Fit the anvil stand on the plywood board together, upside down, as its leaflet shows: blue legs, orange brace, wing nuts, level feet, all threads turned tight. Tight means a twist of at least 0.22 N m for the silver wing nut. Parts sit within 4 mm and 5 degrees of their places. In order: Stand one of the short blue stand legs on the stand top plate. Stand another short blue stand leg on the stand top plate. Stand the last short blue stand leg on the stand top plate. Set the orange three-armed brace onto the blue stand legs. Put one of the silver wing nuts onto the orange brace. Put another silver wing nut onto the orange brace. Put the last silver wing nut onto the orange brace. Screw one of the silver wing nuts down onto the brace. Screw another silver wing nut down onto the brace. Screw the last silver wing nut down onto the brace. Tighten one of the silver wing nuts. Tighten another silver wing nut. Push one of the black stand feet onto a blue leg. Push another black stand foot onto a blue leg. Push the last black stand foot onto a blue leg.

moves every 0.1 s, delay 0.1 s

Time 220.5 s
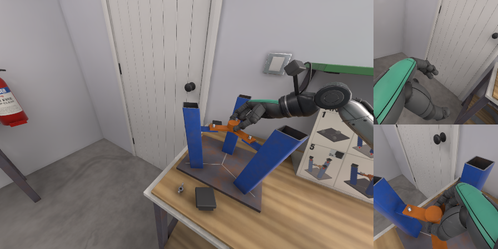C530 R542550340434575497495500600021t515522624i514571625m506545563r490543556l478542551e620562261 L393560256568558545549511413072t515496624i523410625m507410626r490460566l478461559e414599175 E485516

Rt500498500i500501500
Rt500497500i500502500
Rt500493500i500507500m500499505r500500503l500499501
Rt500494500i501506500m500498507r500497506l501498505
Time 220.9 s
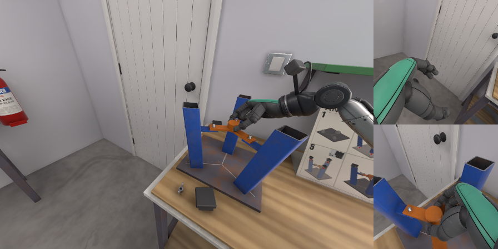C530 R542550341434575497495500600025t515519624i514573625m506545563r490543556l478542551e620561261 L393560256568558545549511413072t515496624i523410625m507410626r490460566l478461559e414599175 E485516

Rt500497500m500498508r500499504l500498504
Rt500501500i501500500m500500506r500498506l501498504
R501499500t500497500i500503500m500501504r500499505l500499504
R502496499t500499500i500499500m500501503r500498503
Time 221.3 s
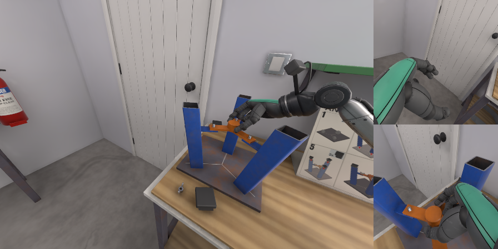C530 R542550341434575497495500600030t515516624i515578625m506543572r490541563l478539556e620561261 L393560256568558545549511413072t515496624i523410625m507410626r490460566l478461559e414599175 E485516

R504490499t500496500i500503500r500500502l500501503
R507484500t500501500i500499500l501500502
R513482501502499498500t500501500i500501500
R520484502504498495500t500501500i500499500
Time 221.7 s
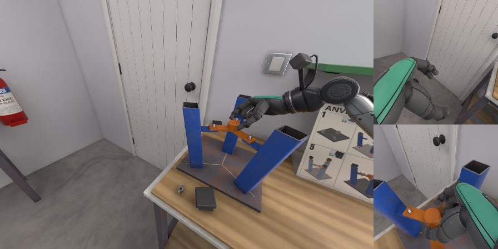C530 R544546340434575497495500600034t515513624i515580626m506544574r490540566l478539559e621559262 L393560256568558545549511413072t515496624i523410625m507410626r490460566l478461559e414599175 E485516

R528493503506496491500t500502500i500498500
R535505505508494487500t500509499i500491499m500500499r500500499l500501499
R537517508509493483500t500503500i500497500m500500501r500500501l500501500
R536526510509492481500t500504500i500495500m500499500r499500500
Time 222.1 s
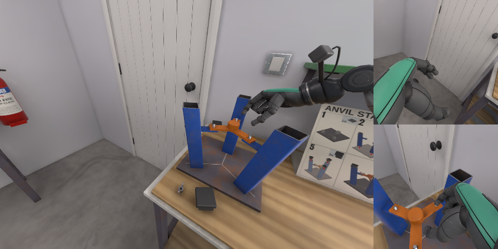C530 R556544342445583501489492599029t515516624i515577625m506544574r490540566l479539560e621560261 L393560256568558545549511413072t515496624i523410625m507410626r490460566l478461559e414599175 E485516

R533532514508491480500t501513498i502486498m500500498r500500498l500500498
R529536517506491480500t500501500i500498500m500501500r500499500l500499500
R526537521506491481500t500503500i500498500m500500501r500500501
R524537524505491482500t500502500i500497500m500500501r500501500l501500500
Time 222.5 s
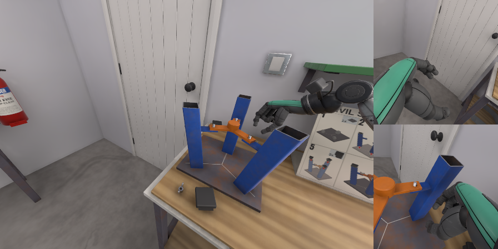C530 R571557348470595506473486595013t516526623i516566624m506544573r490540565l478539558e620564259 L393560256568558545549511413072t515496624i523410625m507410626r490460566l478461559e414599175 E485516

R523536526505491483500t501512498i501487497m500500497r500500497l501501498
R522535529505491483500t500501500i500499500m499500500r500500501l501500500
R521534531505490483500t499496501i499506501m500500501r500500501l500500501
R522532532505490483500
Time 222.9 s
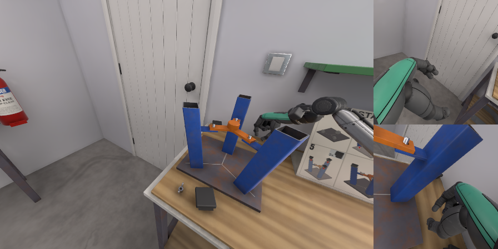C530 R584576362497599511455489588009t516530623i516563624m506543573r490540565l479539559e620559262 L393560256568558545549511413072t515496624i523410625m507410626r490460566l478461559e414599175 E485516

R521529531504490483500
R518526529504490484500t500499500
R513519524503492487500
R508512516502495491500
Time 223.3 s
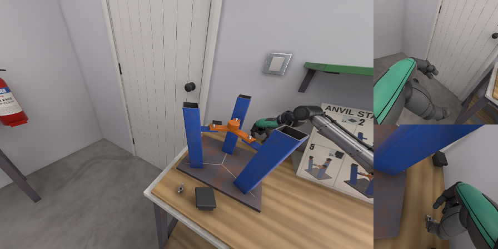C530 R593588375518597517440498580016t515525624i515569625m506544574r490540566l479539559e615563270 L393560256567558545549511413072t515496624i523410625m507410626r490460566l478461559e414599175 E485516

R504506508501497495500
R501502503
hold
R500499500501500500500
